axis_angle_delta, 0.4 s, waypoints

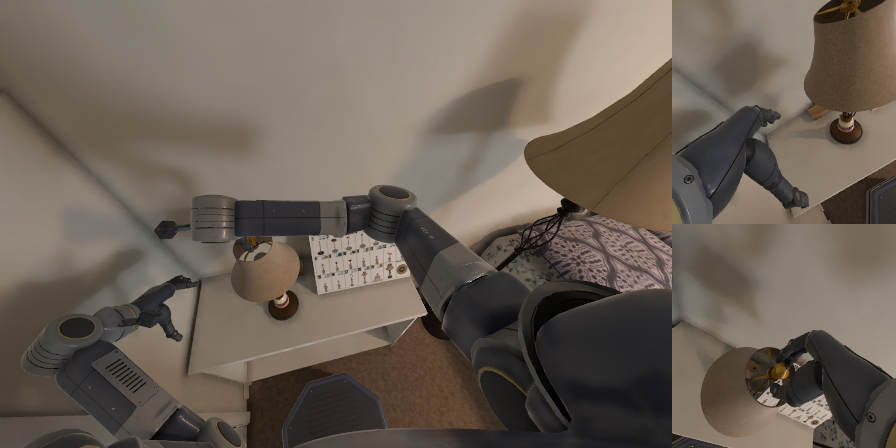R 484 121 468, 0 -1 -100, 100 -5 0, 30, tips 15 22 125, 24 68 126, 6 66 125, -10 43 56, -22 41 51. L 393 317 343, -2 -21 -98, -100 9 0, 96, tips 15 22 117, 21 -116 119, 4 -117 119, -12 -117 115, -28 -113 96. Base. Camera 108 -14 937, 62 -15 -77, -23 -97 0

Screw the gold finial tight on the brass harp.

right position: 0.0 -0.1 0.1; rotation: 0.01 0.01 1.00 41.6; gripper: 3.5; index: -0.1 0.4 0.0; middle: 0.0 0.6 0.0; ring: 0.0 -0.2 0.7; little: 0.1 -0.2 0.6
left position: 0.0 -0.2 0.1; rotation: 1.00 -0.07 -0.03 0.1; thumb: 0.0 0.0 0.0; index: 0.0 -0.2 -0.2; ring: 0.0 0.0 0.0; little: 0.0 -0.1 -0.1
base: 0.0 0.0 0.0
